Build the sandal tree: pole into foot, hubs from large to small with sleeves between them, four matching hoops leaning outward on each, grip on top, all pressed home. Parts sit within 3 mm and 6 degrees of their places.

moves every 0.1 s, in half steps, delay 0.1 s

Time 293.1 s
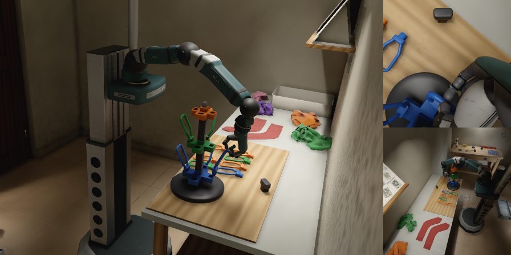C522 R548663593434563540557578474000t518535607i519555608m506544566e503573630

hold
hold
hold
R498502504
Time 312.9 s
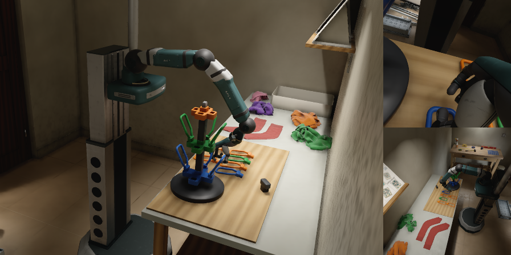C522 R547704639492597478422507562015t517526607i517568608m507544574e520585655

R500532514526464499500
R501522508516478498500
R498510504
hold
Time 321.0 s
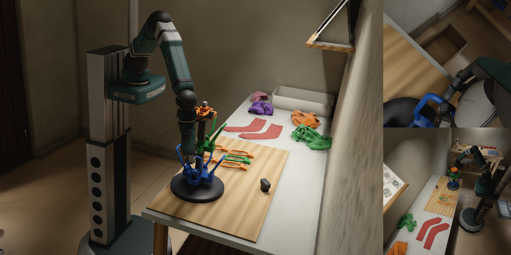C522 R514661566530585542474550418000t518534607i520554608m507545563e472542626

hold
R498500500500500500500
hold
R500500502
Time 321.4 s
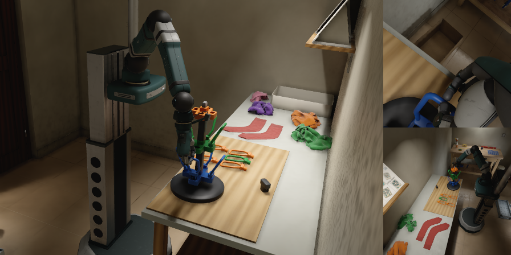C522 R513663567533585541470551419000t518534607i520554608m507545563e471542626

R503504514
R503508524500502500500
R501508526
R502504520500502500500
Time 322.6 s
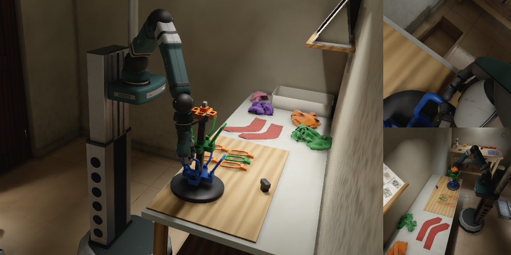C522 R513666572534585541469551420000t518534607i520554608m507545563e473542627

R500510500
R500510500
R500508500
R500504500
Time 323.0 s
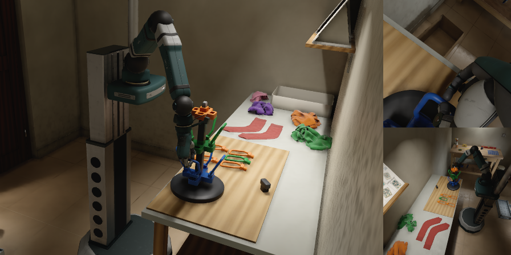C522 R513668572534585541469551420000t518534607i520554608m507545563e473543626

hold
hold
R499498510
R498498518
R498506516t502507497
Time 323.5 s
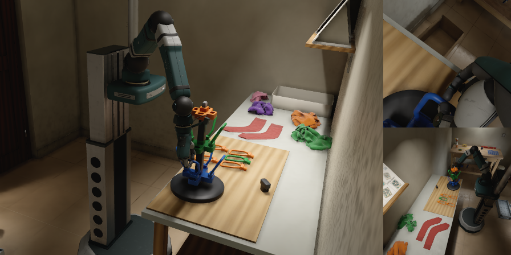C522 R513668574534585541469551420000t518534607i520554608m507545563e473542627

R499514510500498500500
R500512504
hold
hold
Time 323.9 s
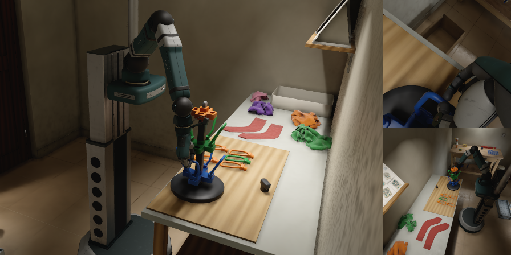C522 R513670575534585541469551420000t519534607i520554608m507545563e474543627

hold
R500500500t501503498i500497498
Rt499500500i500499500
Rt500498500i500502500
Rt500496500i500505500
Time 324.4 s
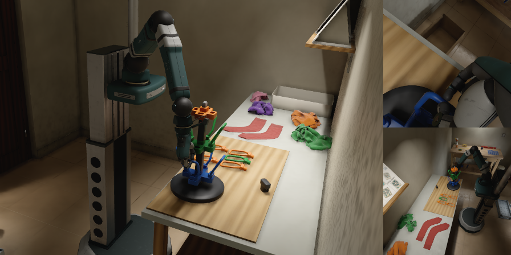C522 R513670575534585541469551420001t518534607i519554608m507545563e474543627

Rt499490499i499514499m500499503
Rt499491501m500499507
Rt499497500i498508500m500498507
Rm499500506
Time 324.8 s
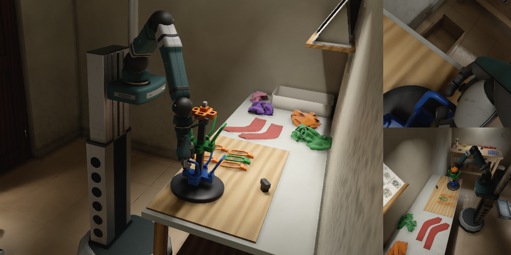C522 R513670576534585541469551420016t518524607i519567608m507544568e474543627

Rm499500505
hold
R495490494500502500500
R488472485500504500500
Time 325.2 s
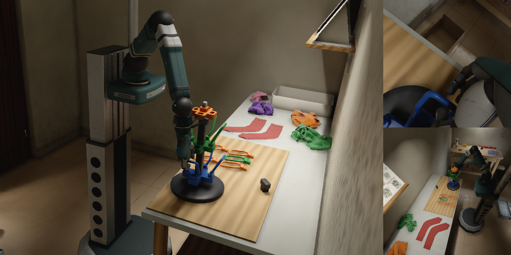C522 R513670575534585541469551420014t517526607i517568608m506543573e473542627

R503466475502488504500m500500501
R539476468503460510500
R565488469505440511500
R576494482505432511500
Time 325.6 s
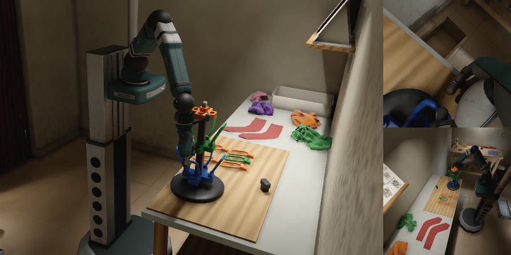C522 R517664570522585548483552416014t517526607i517568608m506543574e476546625

R574496498507430511500
R572498510507428511500
R570502519509428509500
R569506527509428509500
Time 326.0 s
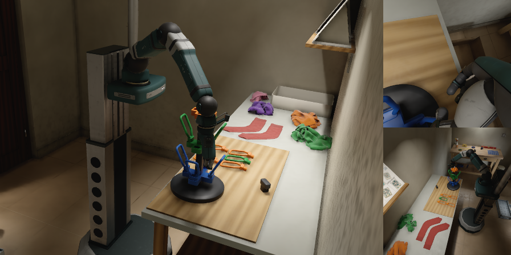C522 R531664570486582555523557421014t517526607i517568608m506543574e486558624

R566506533511430509500
R563506539511430509500
R557508544513430507500
R554510549513428507500
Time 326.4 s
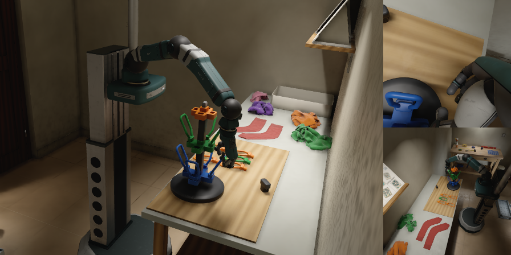C522 R544665578453576545555565448014t517526607i517568608m506543574e497570626

R548512553515430506500
R544512558517430506500
R541514562517430506500
R537514566519430504500
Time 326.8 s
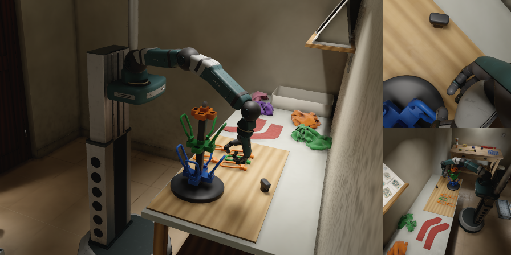C522 R554667589431569521569572491014t517526607i517568608m506543574e506582632

R532516569519430504500
R528518571521432506500
R524518574521432506500
R520520574523432504500
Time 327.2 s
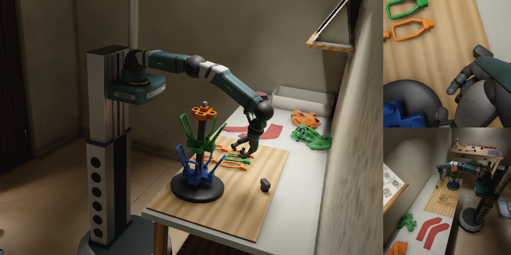C522 R561671604425565492559572537014t517526607i517568608m506543574e514590640

R514520577523432504500
R510522577525432505500
R506524578527432505500
R504528578526432503500
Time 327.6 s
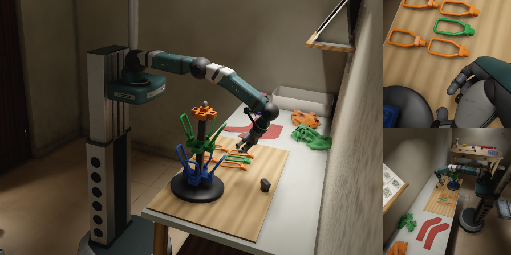C522 R565675620434567466527563573014t517526607i517568608m506543574e519591650

R500528578528432503500
R494530579529434505500
R493532579531434505500
R490534577531434505500
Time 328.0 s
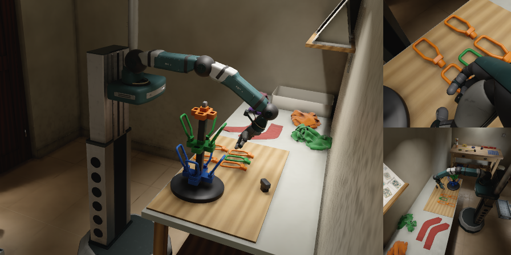C522 R566682638454575452483546587014t517526607i517568608m506543574e523590661

R488536576533436506500
R486540576533436506500
R484546576535436504500
R482550576537436506500
